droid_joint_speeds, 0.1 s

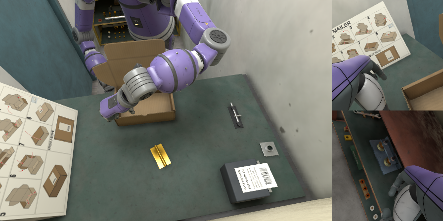R joints 31 30 -60 88 14 -45 -6, 310 -102 575, 0 -33 -94, 50 82 -28, 16, tips 17 25 106, 17 69 108, 6 44 74, -10 40 66. L joints 98 49 -69 87 102 -68 -25, 543 152 1005, -13 -8 -99, -49 87 0, 58, tips 15 4 125, 15 -95 125, 6 -44 74, -10 -40 66. Torso joints 446. Base. Camera 791 442 1557, -49 -20 -85, -34 94 -3

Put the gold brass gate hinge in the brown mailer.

[0.00, 0.01, 0.01, 0.03, 0.00, -0.02, 0.00, 0.84, 0.000, 0.000, 0.000, 0.000, 0.000, 0.000, 0.000, 0.000, 0.000, 0.000, 0.000, 0.000, 0.11, 0.37, -0.19, -0.12, 0.13, 0.20, -0.23, 0.55, 0.000, -0.025, -0.028, 0.000, 0.045, -0.070, 0.000, 0.000, 0.000, 0.000, 0.000, 0.000, -0.005, 0.000, 0.000, 0.00]
